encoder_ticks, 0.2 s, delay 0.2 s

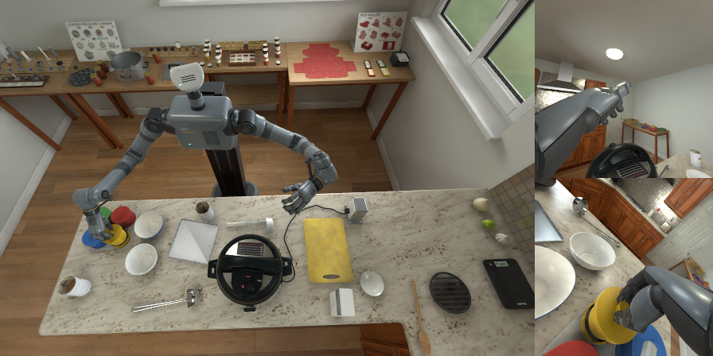R joints 6 40 12 105 49 -78 -11, 554 -440 118, 2 0 -100, 97 24 2, 16, tips 17 29 123, 25 59 125, 6 63 125, -13 56 121. L joints -2 59 42 104 130 -61 -6, 506 400 441, 31 -86 -41, -75 5 -66, 0, tips 67 -95 80, 27 -81 105, 6 -85 111, -16 -79 106. Torso joints 781. Base. Camera 899 373 1272, -51 -4 -86, -4 100 -1
2117,2507,2189,3242,2609,1162,1926,16,17,29,123,25,59,125,6,63,125,-13,56,121,2027,2720,2521,3237,3523,1349,1982,0,67,-95,80,27,-81,105,6,-85,111,-16,-79,106,781,0,0,2048

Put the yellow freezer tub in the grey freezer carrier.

2115,2504,2186,3238,2606,1169,1923,1,19,47,118,24,50,121,6,56,122,-13,56,121,2027,2719,2521,3237,3524,1349,1982,0,67,-95,80,27,-81,104,6,-85,110,-16,-78,106,781,0,0,2048
